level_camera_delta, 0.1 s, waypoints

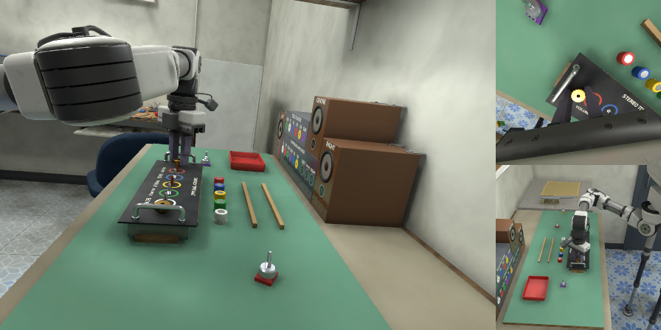R -143 207 709, 0 100 0, 83 -1 -56, 24. Base. Camera 272, 3 27 96, 99 -12 0

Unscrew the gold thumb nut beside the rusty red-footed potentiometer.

R500501500500468500476 B499500500
